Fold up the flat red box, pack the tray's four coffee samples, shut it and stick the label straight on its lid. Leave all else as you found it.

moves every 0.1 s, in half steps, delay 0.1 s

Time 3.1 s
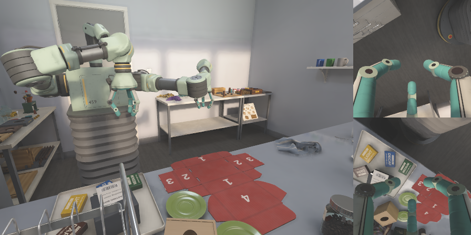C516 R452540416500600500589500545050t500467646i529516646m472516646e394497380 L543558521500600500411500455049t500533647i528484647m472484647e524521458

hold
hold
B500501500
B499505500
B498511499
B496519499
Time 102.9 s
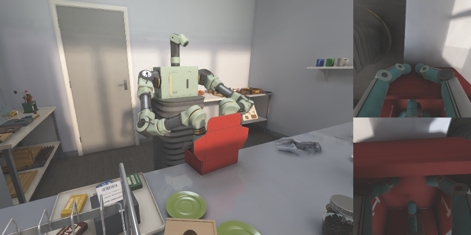C516 R535608442523597510507488599060t500462647i533519647m467519647e461572465 L564607461499600500585500448027t500516647i510495648m467481647e605556517

Lt500475485i469516473m532519485
Lt500469478i462519459m541524473
Lt500473481i465517464m537522476
Lt500473480i465518463
Lt500474481i465520463m523514484
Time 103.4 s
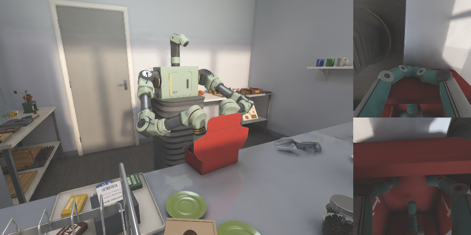C516 R535608442523597510507488599060t500462647i533519647m467519647e461572465 L565608461500600500585500448003t500506643i504498644m485491641e605556518

hold
Ri512501502 Lm523514484
Li464520463m524514483
Rt500498500 L498498501500500500500t500474481i464520462
hold
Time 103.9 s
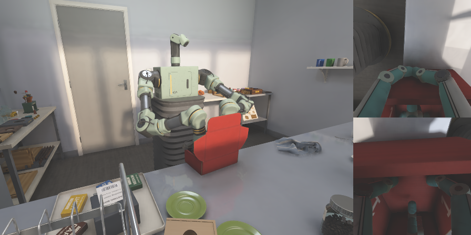C516 R535608442523597510507488599060t500462647i533519647m467519647e461572465 L565608461500600500585500448002t500506643i504498645m486491641e605556518

Lm524515482
Lt500474481i464521462
L498498501500500500500
hold
Rt500498501
Li464520461
Lt500476481i465519464m524514483
Lt500489492i482509486m512507493
Lt500503499i502497501m501500500
Lt500505499i503496501m499499500
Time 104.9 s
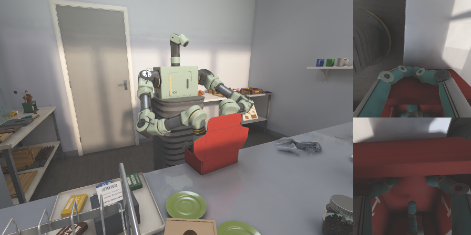C516 R535608442523597511507488599060t500462646i533519646m467519647e461572465 L565608461501600500585500448003t500507643i505498645m485491642e605556517

Lt500505499i504495501m498499500
Lt500505500i504495501m497499500
Lt500512502i513490501m491495502
Ri511500503 Lt500513503i517489500m487493503
Lt500511502i514492500m490494503
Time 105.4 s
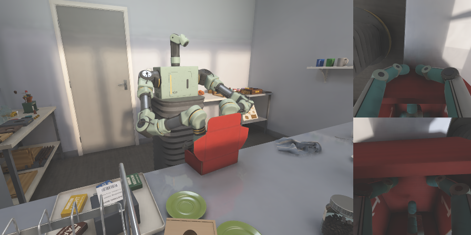C516 R535608442523597511507488599060t500462646i533519646m467519647e461572465 L565608461500600500585500448025t500519644i514490647m478487643e605556517

Lt500506502i506497500m496498502
Lm501501501
Li499501500m504502501
Lm505503500
Lt500499500i499501500m505503500
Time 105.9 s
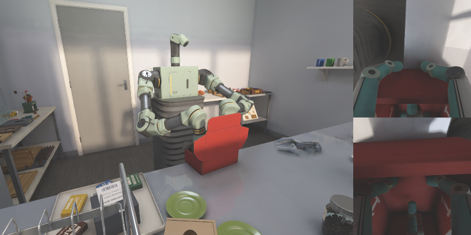C516 R535608442523597511507487599060t500462647i533519647m467519647e461572465 L565608461500600500585500448041t500527646i523485646m474485646e605556517

L500498500i499501500m503502500
hold
Li500501500
L497486499
L495468498
L495442498
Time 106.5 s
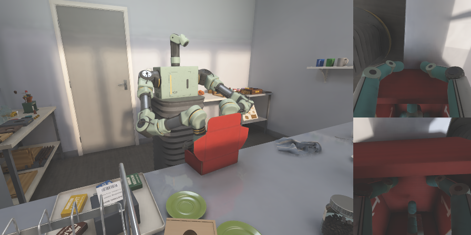C516 R535608442523597511507487599060t500462647i533519647m467519647e461572465 L565607461500600500585500448036t500526646i523487646m478487646e605556517

L497420497
L499418496
L498430494501500502500
L492456490
L486478484
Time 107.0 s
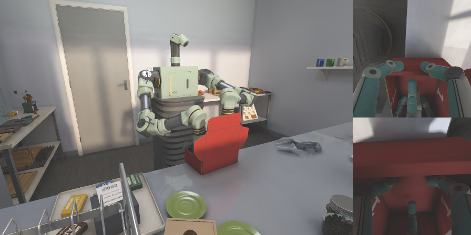C516 R535608442523597511507487599060t500462647i533519647m467519647e461572465 L564593460500600500585500448036t500526646i523487646m478487646e608545514

Ri512501502 L481500481
L484514485
L490522491
L497522497
L500518500i499501500m501500500
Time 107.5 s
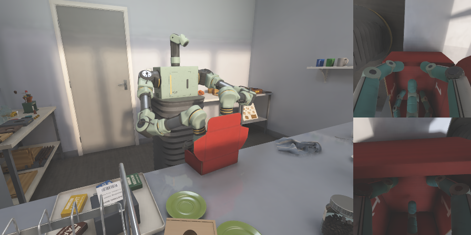C516 R535608442523597511507488599060t500462647i533519646m467519647e461572465 L561592457500600501585501448036t500526646i523487646m478487646e605544511

L500518500t500496499i494504498m506503498
Lt500492497i488508495m511507495
Lt500488496i484510493m515509493
Lt500491497i489507495m510506495
Lt500507504i510494505m490494505
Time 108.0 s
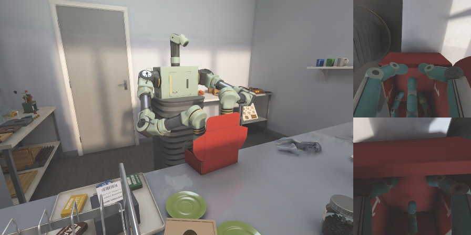C516 R535608442523597511507488599060t500462647i533519646m467519647e461572465 L562593457501600500586499448016t500520643i513493642m488493642e604544511

Lt500513506
Lt500514507i511494505m489494505
L499502503t500523505i516490503m489494501e496510501
L501488502t500525504i517490503m492495500
L505476502497502503500t500524504i516490503
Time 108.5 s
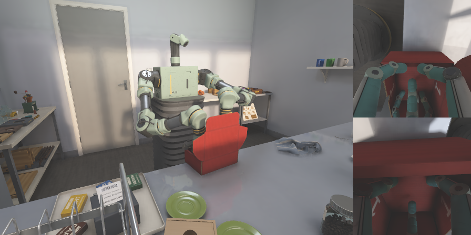C516 R535608442523597511507488599060t500462647i533519646m467519647e461572465 L561593457500600500585500448031t500522645i520489645m477487646e604544511

L512464504491502510500t500515502i507496501
L522462507481502518500t500496499i498501500
L529470511473500525500t500489498
L536482512468502529500i496502499
Rt500497501 L539486514467502531500t500494499
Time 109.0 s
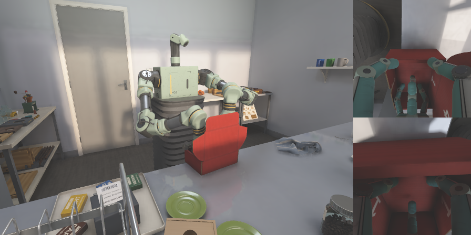C516 R535608442523597511507487599060t500463646i533520646m467519647e461572465 L564587458492599491585502447056t500539647i531482647m472483646e610545516

Ri512500503 L540488511465502532500e535572592
L540488511465502532500t500499500e527572592
L540490511465502532500e518572591
Ri512500502 L540490511465502532500
L538492512465500532500
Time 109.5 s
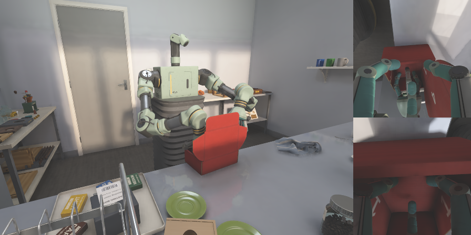C516 R535608442523597511507487599060t500462647i533519647m467519647e461572465 L572584459469589467583509444051t500533647i529483646m472483646e619560536

L538492510467500531500
L539492507467502531500
L539490503466502529500
L540492488471502525500
L538494465480500516500
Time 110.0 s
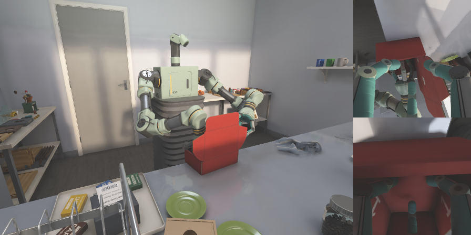C516 R535608442523597511507487599060t500462647i533519647m467519647e461572465 L580582461449568447579514440051t500533647i529483646m472483646e620572554

L530496447488500508500
L518498443
L498498452e479502452
L476498464
L460498476
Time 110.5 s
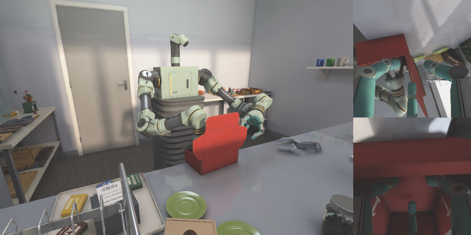C516 R535608442523597511507487599060t500462647i533519647m467519647e461572465 L586581451444558441578514439051t500533647i529483646m472483646e616574550

L451498488500502500500
L454498508498504501500
L459500528496508499500
L460502542493512498500
Rt500497501 L453502547493516498500
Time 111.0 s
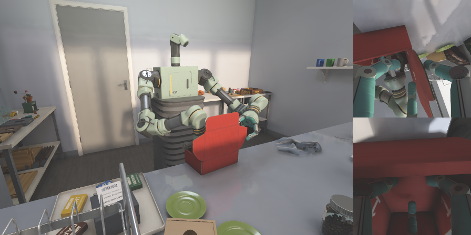C516 R535608442523597511507487599060t500462647i533519647m467519647e461572465 L577581450443558442577513437051t500533647i529483646m472483646e613576548

L444500539491518499500
L435500526492520501500
L431500504495514504500t500495499e469522484
L431496480501504510500t500494499
Ri511500502 L438494465509490514500t500494499
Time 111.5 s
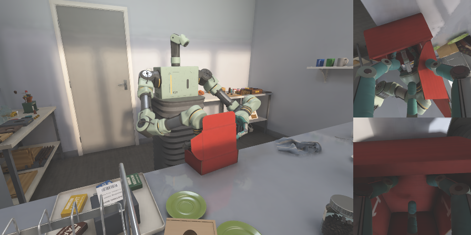C516 R535608442522597511507487599061t500462647i534519647m467519647e461572464 L567582457436555446569509428053t500536647i529483646m472483646e611580552

L450490454515478518500t500494499
L463490452518468519500
L476490451520464520500
Ri510500502 L486492454518464519500t500501500
L494492453514468516500
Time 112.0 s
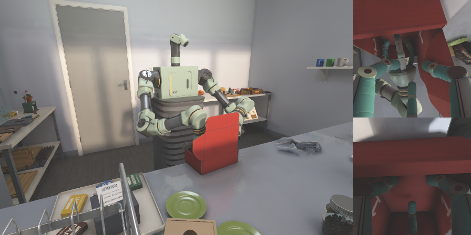C516 R535608442523597511507487599061t500462647i534519647m467519647e461572465 L557580449439553441577525442048t500529646i529483646m472483646e604582544

L500494460510478509500t500503501
L506496468506488504500t500503501
Rt500498500 L506498481t500503501e490498484
L505498490t500504501
hold
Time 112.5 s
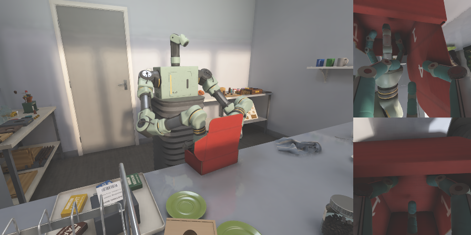C516 R535608442523597511507487599061t500462647i534519647m467519647e461572465 L557580441444553436583535457049t500530646i529483646m472483646e601582539

Lt500504501
Lt500505501
hold
Ri509500502 Lt500505501
Lt500505501
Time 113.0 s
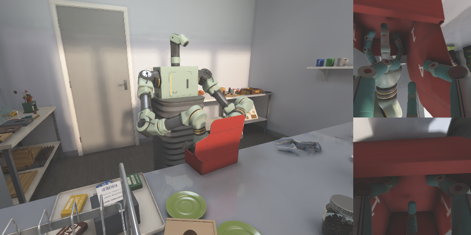C516 R535608442522597511507487599061t500462646i533519647m467519647e461572465 L557579440444553436583535456050t500532646i529483646m472483646e600582539

L498500507497504499500
L497502520494512496500t500505501
Rt500499501 L495504540490522489500
Rt500497501i510501501m499501500 L496506554486530484500
R496510506t500496501i511501501m498501500 L499506562482536481500t500502501
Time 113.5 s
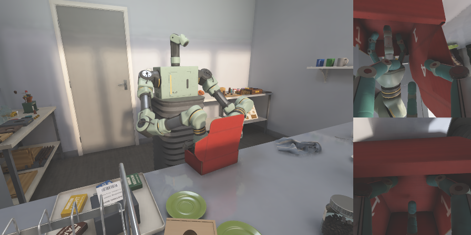C516 R535608442522597511507487599061t500462646i533519647m467519647e462572465 L557580443442553438581531451052t500535647i529483646m472483646e602582541

R496496506i511502501 L505506566481538481500
R494466506 L502504576483532483500t500500501e525504553
R491430505t500496501i511503501 L495504593486524486500t500499499e522510568
R491402505t500499500i504502501 L486500584497508486500t500489499i493504500m508504500
R488394502499500496500t500502500i498502500m501499500 L480498552511492483500t500490499i491505500m509505500
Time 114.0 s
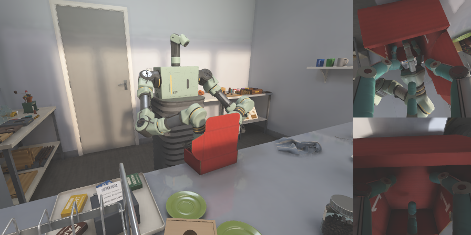C516 R535604443523597511507487599070t500458647i543520647m465520647e460569463 L558581458435553446570514430053t500536648i529483646m472483646e608583552

R482412498500500494500t500506499i489498499m505497500 L479496512524476483500t500495499i496503499m505503499
R471436485502500487500i489497499 L480496490529470481500t500484494i481511492m518511491
R461460474502498476500t500506500i489495499m505497500e453512504 L479496484531468480500t500497499i498501499m503502499
R449474463501498468500t500504500i495498500e440540522 L478494487531468480500t500488495i486508493m514508493
R438484458501496461500t500501500i498499500m501500500 L477494489529468481500t500505503i506497504m494496504
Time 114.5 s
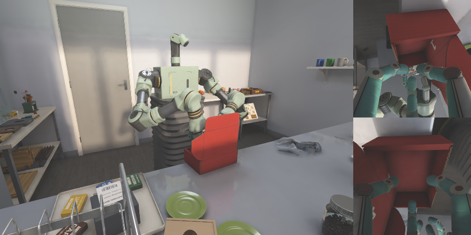C516 R531587441529595511506487599057t500464647i533519647m470517647e453560457 L554582464450569447580513442017t500519644i514492643m487492642e612578548

R433488454502498457500t500506499i493496498m507496498 L480496490529468481500t500495499i493504498m506503498
R431490450501498455500t500501500i498499500m501500500 L481496488529468481500t500506503i508495505m491495505
R433490450501498455500m499501500 L480496486531466480500t500504502
R433490450499498456500e459540538 L480496486532466482500e476432411
R434488452499498456500m498501500e467534533 L480498486531466480500
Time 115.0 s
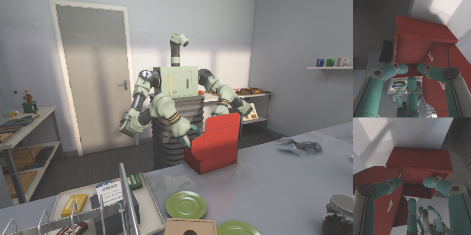C516 R518584431557581512500485599048t500468647i528516646m473516646e439571464 L551582461474585455593510466024t500521646i517490646m484490645e611565530

R443490453500498460500e482526526 L479500484530468483500
R454490455500498466500e492516513 L478502480529468481500
R477492453501498474500 L480510469528470484500
R501494449500498483500 L479524452522476486500
R522494450 L485542440516484490500
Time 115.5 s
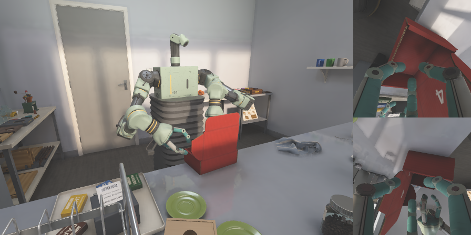C516 R507582420578562514494486599050t500467647i529517647m471517646e434576470 L547583457496596471600501491030t500523647i520489647m481489647e603549512

R534496460 L492556435
R542496481 L507570442
R546496503 L518576455
R545496518 L526578472
R542496527 L527574486
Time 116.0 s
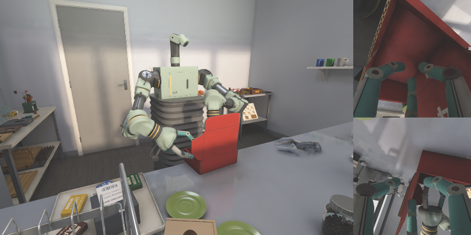C516 R513582413580559514492486599050t500467647i529517647m471517646e442573465 L546596444502598479600497498030t500523647i520488647m481489647e591554507

R530496523 L522562496e489548523
R518496515 L515550501
R506496506 L508530504
L503514503
hold
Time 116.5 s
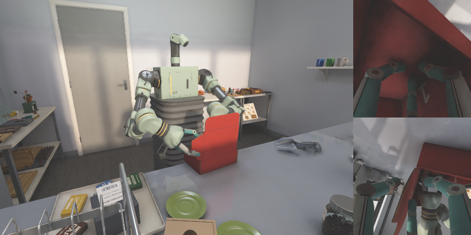C516 R519581416580559514493486599050t500467647i529517647m471517646e445575466 L550608442502598478600498497028t500523647i518489646m481489647e589563511

hold
Li505498503
Li506497503
L501508504i507497504
L501514504i508496504
L504516505i509496504
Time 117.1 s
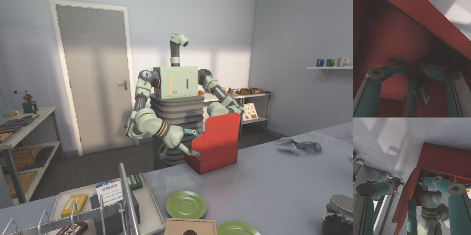C516 R519581416580559514493486599050t500467647i529517647m471517646e445575466 L550609442502598478600497498027t500523647i516490644m481489647e589563511

L504516505i510495505
Li512494506
Li513494506
Li514494507
Li515493507
Li517493507
Li518492507
Li519492508
Li520491508
Li521490508
R499498504 Li522490508
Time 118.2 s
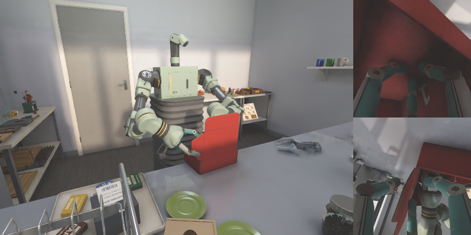C516 R519581416580559514493486599050t500467647i529517647m471517646e445575466 L550609442502597478600498498026t500523647i516491644m481489647e589563511

R493498515
R484498527500498500500e486514514 L502518506i523489508
R475498543501494497500 Li524489508
R473498554501490496500 Li525488508
R483500564499486496500 Li525488508
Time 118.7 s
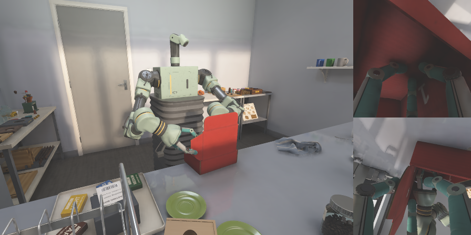C516 R516581421580558515491486599051t500466647i529517647m471517646e442577468 L550609441502597478600498498027t500523647i516490645m481489647e589563511

R496500565496484495500 Li526488507
R516498562497484492500t500504499 Li527487507
R535498555500488494500
R552494543507496495500t500506499 Li527486507
R562494531515508499500t500507499e543514508
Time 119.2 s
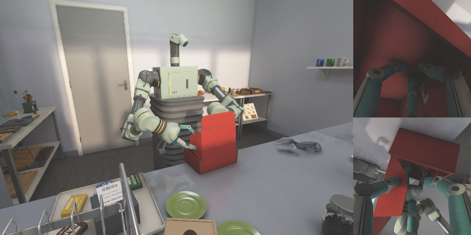C516 R517581433580555522482488598053t500463647i529517647m471517646e438581473 L550609441502597478600497498027t500523647i517491645m481489647e589563511

R566490517522520501500e547512506 Li528485507
R561492506525528504500t500504499e544510505
R554492496527534505500e537506504 Li529485507
R547492488525536506500e535506502
R540494481521532505500t500499500 Li530485506
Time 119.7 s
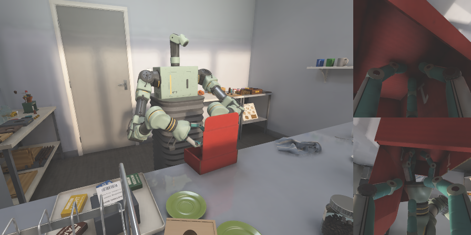C516 R529580435583554517499472596048t500471646i529517647m471517646e445584475 L550609441502597478600498498027t500523647i517490645m481489647e589563511

R536494476516526503500t500497501 Li531485506
R528496477509516501500t500496501
R519498481 Li531485506
Rt500495501 Li531485506
Li532485506
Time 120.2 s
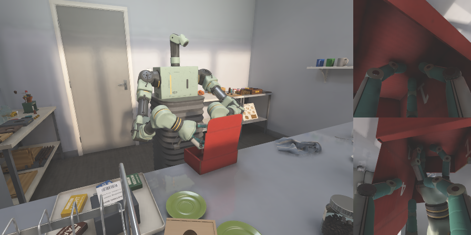C516 R535579430584554509513464592048t500470646i529517647m471517646e451584474 L550609441502597477600497498028t500523647i518489645m481489647e589563511

Rt500495501
Rt500495501
Rt500495502
Rt500495502 Li533485506
Rt500495502
